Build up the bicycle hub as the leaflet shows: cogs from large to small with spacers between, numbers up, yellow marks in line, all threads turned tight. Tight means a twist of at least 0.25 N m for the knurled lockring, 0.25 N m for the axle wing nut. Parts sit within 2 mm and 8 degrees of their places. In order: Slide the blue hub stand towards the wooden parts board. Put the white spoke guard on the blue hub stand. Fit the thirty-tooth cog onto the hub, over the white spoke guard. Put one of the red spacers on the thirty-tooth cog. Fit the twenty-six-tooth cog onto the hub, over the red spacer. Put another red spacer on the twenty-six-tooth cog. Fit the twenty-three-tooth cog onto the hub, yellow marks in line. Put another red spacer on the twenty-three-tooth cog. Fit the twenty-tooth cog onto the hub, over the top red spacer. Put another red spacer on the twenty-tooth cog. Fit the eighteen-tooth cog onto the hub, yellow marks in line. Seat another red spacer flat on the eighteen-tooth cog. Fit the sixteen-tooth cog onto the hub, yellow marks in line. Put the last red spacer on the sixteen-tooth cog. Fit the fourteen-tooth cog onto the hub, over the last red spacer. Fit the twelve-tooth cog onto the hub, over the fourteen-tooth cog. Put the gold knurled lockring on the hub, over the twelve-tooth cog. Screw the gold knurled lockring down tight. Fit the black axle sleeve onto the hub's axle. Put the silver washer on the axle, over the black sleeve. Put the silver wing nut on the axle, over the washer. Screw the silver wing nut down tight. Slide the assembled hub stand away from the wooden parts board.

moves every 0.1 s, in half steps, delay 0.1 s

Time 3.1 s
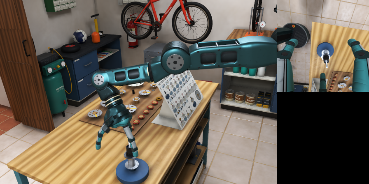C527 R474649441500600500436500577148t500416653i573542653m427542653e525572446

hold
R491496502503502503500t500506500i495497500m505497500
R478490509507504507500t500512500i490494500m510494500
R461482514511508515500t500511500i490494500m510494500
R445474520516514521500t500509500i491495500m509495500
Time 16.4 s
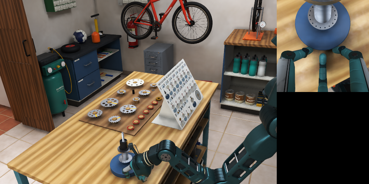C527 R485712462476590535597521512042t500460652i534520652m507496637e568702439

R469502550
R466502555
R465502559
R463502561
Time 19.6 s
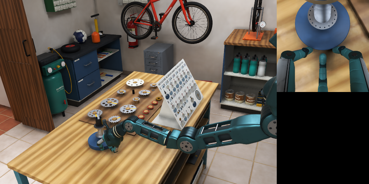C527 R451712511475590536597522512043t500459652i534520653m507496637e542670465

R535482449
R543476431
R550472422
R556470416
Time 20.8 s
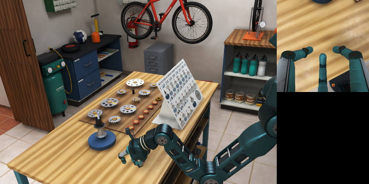C527 R484695464474590536597523512043t500460652i535520653m507496637e559697440

R543484434
R535488446
R527494459
R515498478
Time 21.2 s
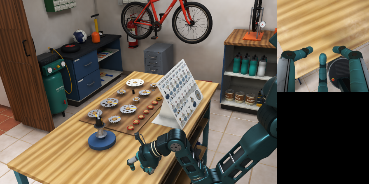C527 R493691450475590536597522512043t500460652i535520653m507496637e562698432

hold
hold
hold
hold
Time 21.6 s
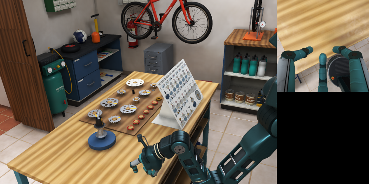C527 R495691447475590536597522512043t500460652i535520653m507496637e562699431

hold
B500500496
B500500488
B500500478
B500500469
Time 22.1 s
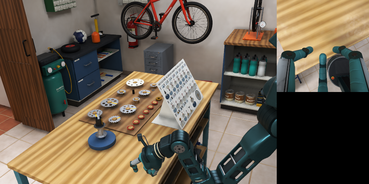C527 R496691449476590536597522511043t500460652i535520653m507496637e562699432

B500500461
R501500501 B500500454
B500500446
B500500440
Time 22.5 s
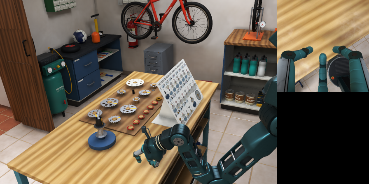C527 R500691463480590539598522500043t500460652i535520653m507496637e564699438

B500500434
B500500429
R501498503 B500500425
B500500422
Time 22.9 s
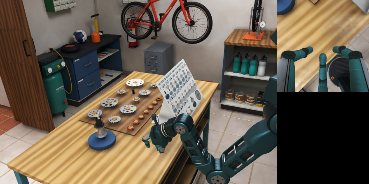C527 R511691486488590542596522481043t500460652i535520653m507496637e569699449

R502500501 B500500420
B500500418
B500500417
B500500418
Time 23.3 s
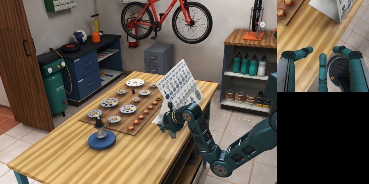C527 R531691511498590544588522458043t500460652i535520653m507496637e578699461

B500500419
B500500422
B500500425
B500500430
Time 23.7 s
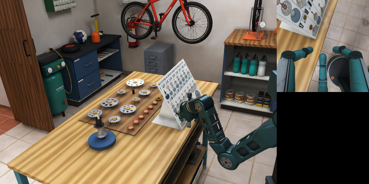C527 R556691530509590543576522438043t500460652i535520653m507496637e590699471

B500500436
B500500442
R498500500 B500500448
B500500456
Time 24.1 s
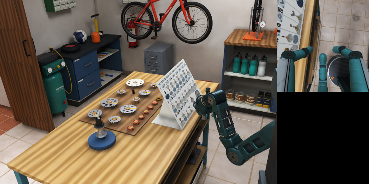C527 R579691541517590540562522425043t500460652i535520653m507496637e601699476

B500500463
R498500499 B500500471
B500500480
B500500490
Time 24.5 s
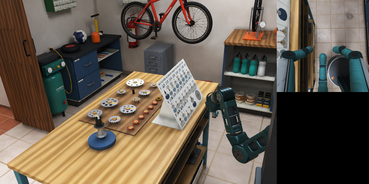C527 R594691546522590538553522418043t500460652i535520653m507496637e608699478

B501500497
B505500500
R498500501 B511500500
R501500502 B517500500
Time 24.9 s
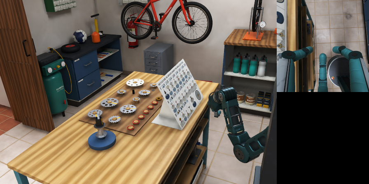C527 R596691547522590538551522417043t500460652i535520653m507496637e609699479

B524500500
B530500500
B535500500
B540500500
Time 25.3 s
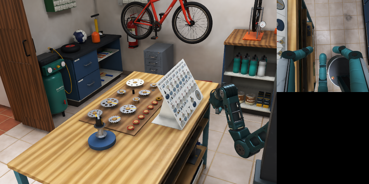C527 R600691555522590538551522417043t500460652i535520653m507496637e613699488

B545500500
B550500500
B555500499
B559500499
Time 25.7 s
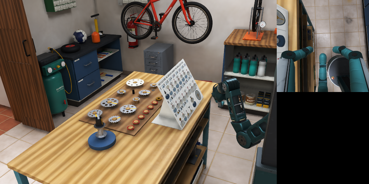C527 R609691573522590538551522417043t500460652i535520653m507496637e621699506

B563500499
B565500499
B568500499
B570500499
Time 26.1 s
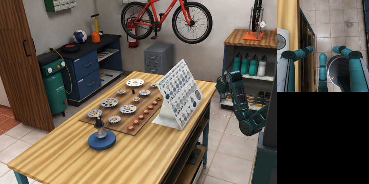C527 R621691597523590537551522417043t500460652i535520653m507496637e633699530

B572500499
B573500499
B574500499
B573500499
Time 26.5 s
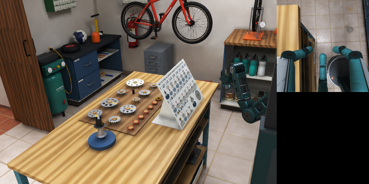C527 R634691625523590537551522417043t500460652i535520653m507496637e647699558

B573500499
B572500499
B571500499
B569500499
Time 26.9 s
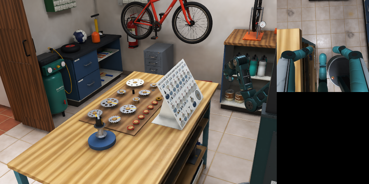C527 R649691654523590537551522417043t500460652i535520653m507496637e661699586

B567500500
B564500500
B560500499
B556500499
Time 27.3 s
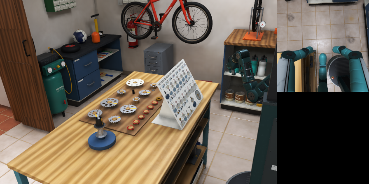C527 R662691680523590537550522416043t500460652i535520653m507496637e674699613

B552500499
B547500500
B542500500
B537500500
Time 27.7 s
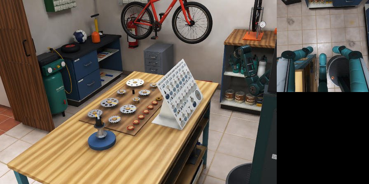C527 R672691701523590537550522416043t500460652i535520653m507496637e684699633

B531500499
B525500499
B519500500
B513500500
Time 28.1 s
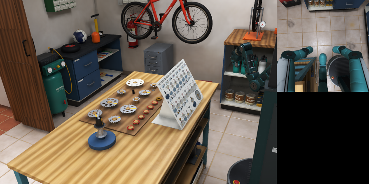C527 R678691713523590537550522416043t500460652i535520653m507496637e690699646

B507500500
B503500501
B504500503
B508500507
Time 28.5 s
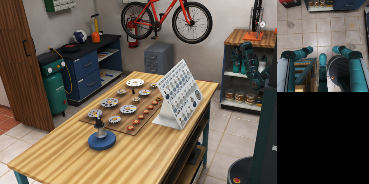C527 R680691717523590537550522416043t500460652i535520653m507496637e692699649

B513500510
B518500513
B523500516
B527501520
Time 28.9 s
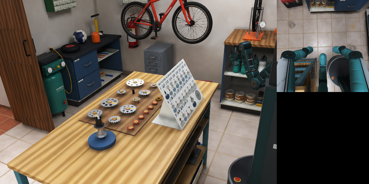C527 R679691720522590538552522418043t500460652i535520653m507496637e692699653

R498500501 B531501523
B535501525
B540501527
B544501531
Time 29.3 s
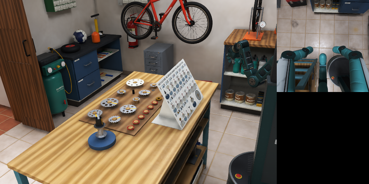C527 R675691730519590539558522421043t500460652i535520653m507496637e693699664

B547501534
B550502537
B554502539
B557502540
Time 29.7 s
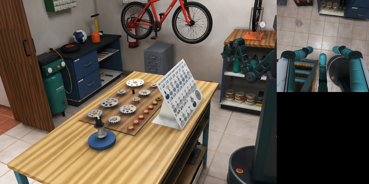C527 R669691745515590541566522428043t500460652i535520653m507496637e693699681

B560502542
B563503545
B565503547
B568503548
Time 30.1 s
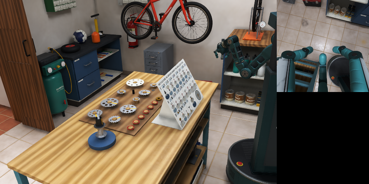C527 R659691763510590543574522437043t500460652i535520653m507496637e692699703

B569503549
B571504551
B572504552
B574504551
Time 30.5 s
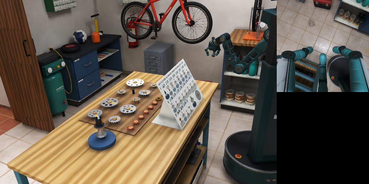C527 R644691782503590544583522449043t500460652i535520653m507496637e686699728

B575504552
B575504553
B576504553
B576504553
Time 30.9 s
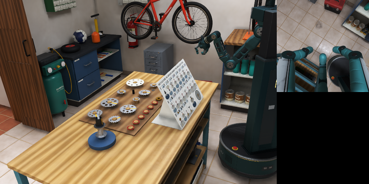C527 R626691800496590543590522463043t500460652i535520653m507496637e675699753

B575504553
B574504553
B573504552
B573504551
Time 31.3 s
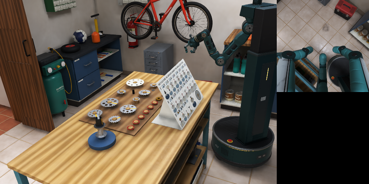C527 R604691814489590542595522478043t500460652i535520653m507496637e661699776

B572504550
B570504548
B567504547
B566503546
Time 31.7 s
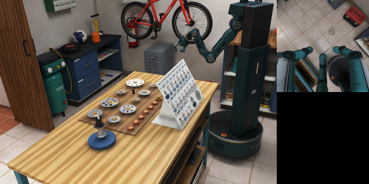C527 R581691825483590540597522493043t500460652i535520653m507496637e644699796

B563503543
B560503542
B557503540
B555502536
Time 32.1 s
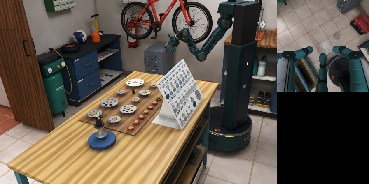C527 R560691831477590537597522507043t500460652i535520653m507496637e626699811

B551502533
B548502532
B544502530
B540501526
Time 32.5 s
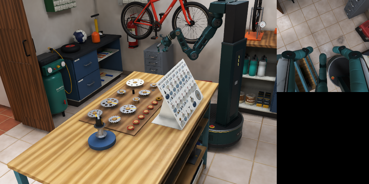C527 R542691834473590534596522518043t500460652i535520653m507496637e610699821

B536501522
B532501520
B527501517
R501500502 B523501513
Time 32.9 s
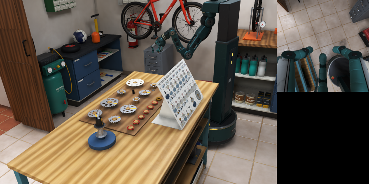C527 R531691834471590532594522525043t500460652i535520653m507496637e598699828

B519500510
B514500507
B509500506
B505500505
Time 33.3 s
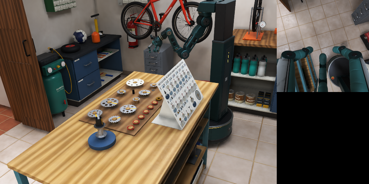C527 R523691836469590531593522529043t500460652i535520653m507496637e591699831

hold
hold
hold
hold
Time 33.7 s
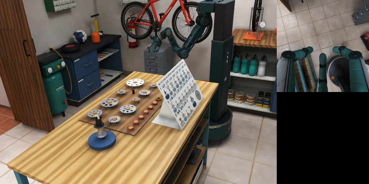C527 R522691836469590531593522529043t500460652i535520653m507496637e590699832

hold
hold
hold
hold
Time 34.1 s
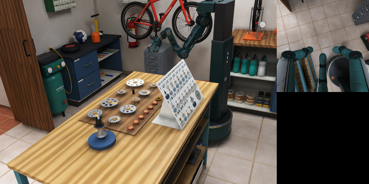C527 R522691835469590531593522530043t500460652i535520653m507496637e590699831

B501500500
B503500502
B507500505
B511500508
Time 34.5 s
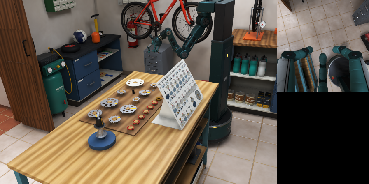C527 R521691835469590531593522530043t500460652i535520653m507496637e590699832

B515500510
B519500512
B522500515
B526500518
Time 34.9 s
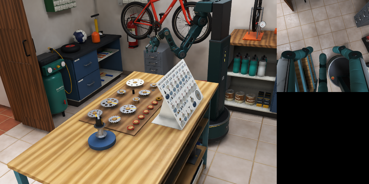C527 R516691834468590529592522534043t500460652i535520653m507496637e585699833

B529500520
B533501523
B537501527
B540501528
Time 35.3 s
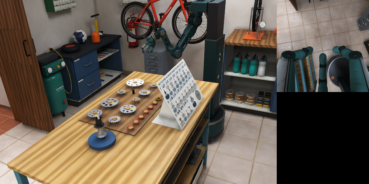C527 R505691833466590527589522540043t500460652i535520653m507496637e575699836

B543501530
R499500498 B546501534
B549502537
B552502540
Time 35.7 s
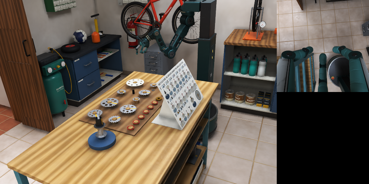C527 R490691830463590524585522548043t500460652i535520653m507496637e560699840

B555502541
B557502542
B559502544
B562503546
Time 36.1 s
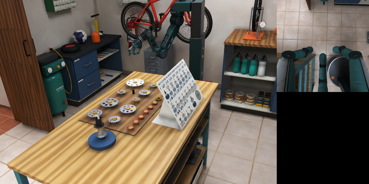C527 R474691825461590519579522557043t500460652i535520653m507496637e541699842

B565503549
B566503548
B568503550
B570504552
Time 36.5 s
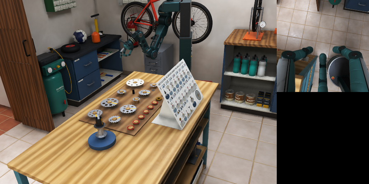C527 R452691814458590513569522569043t500460652i535520653m507496637e517699842

B571504553
B572504553
B573504553
B574504554
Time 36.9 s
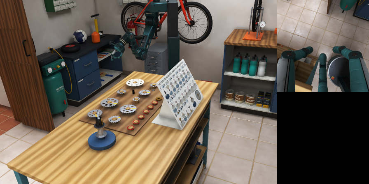C527 R432691799457590506556522580043t500460652i535520653m507496637e492699838

B576504555
B576504556
B576504556
B576505556
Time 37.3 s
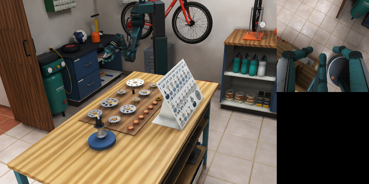C527 R413691781456590498542522588043t500460652i535520653m507496637e466699829

R502500499 B576505557
B576505555
B576504553
B575504553
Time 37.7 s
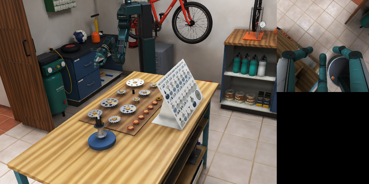C527 R399691759457590491526522594043t500460652i535520653m507496637e442699816

B574504554
B573504553
B573504551
B571504550
